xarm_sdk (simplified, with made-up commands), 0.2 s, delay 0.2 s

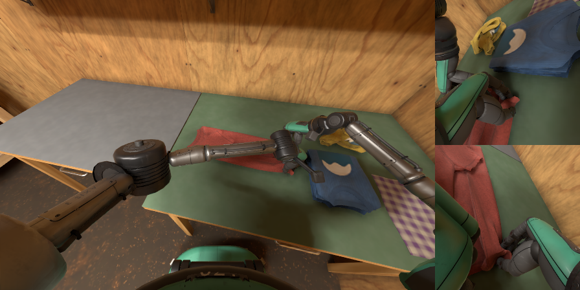R 545 -298 816, 0 0 -100, 83 56 0, 17, tips 15 22 125, 21 52 126, 4 54 126, -13 53 122, -28 57 109. L 415 -266 816, 1 -1 -100, -52 85 -1, 19, tips 15 -34 125, 21 -64 126, 4 -73 124, -13 -55 122, -28 -57 109. Base. Head 0 43. Camera 133 1 1293, 64 0 -77, 0 -100 0
right.set_servo_cartesian([544.6, -297.7, 816.1, -179.9, -0.3, 124.1])
right.set_gripper_position(146)
right.move_thumb(14.7, 21.6, 124.7)
right.move_index(21.2, 51.7, 125.8)
right.move_middle(4.1, 54.4, 125.5)
right.move_ring(-13.0, 52.6, 121.9)
right.move_little(-27.9, 56.6, 109.2)
left.set_servo_cartesian([415.1, -266.4, 815.6, -179.2, 0.1, -148.4])
left.set_gripper_position(168)
left.move_thumb(14.7, -34.2, 124.7)
left.move_index(21.1, -63.6, 126.0)
left.move_middle(4.0, -72.7, 124.1)
left.move_ring(-12.8, -55.1, 122.1)
left.move_little(-27.8, -57.0, 109.2)
base.move(0.0, 0.0, 0.0)
head.move(-0.1, 42.9)

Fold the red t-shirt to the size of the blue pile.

right.set_servo_cartesian([545.2, -298.3, 811.5, -180.0, -0.4, 124.2])
right.set_gripper_position(83)
right.move_thumb(14.7, 22.6, 124.8)
right.move_index(21.1, 47.4, 124.8)
right.move_middle(4.1, 46.6, 125.4)
right.move_ring(-13.0, 46.6, 121.9)
right.move_little(-27.6, 48.4, 109.2)
left.set_servo_cartesian([415.4, -265.1, 809.1, -180.0, 0.0, -148.4])
left.set_gripper_position(121)
left.move_thumb(14.8, -40.0, 124.3)
left.move_index(21.0, -61.2, 125.5)
left.move_middle(4.0, -75.0, 125.5)
left.move_ring(-12.9, -46.7, 121.3)
left.move_little(-27.9, -48.8, 109.2)
base.move(0.0, 0.1, 0.0)
head.move(-0.2, 43.0)
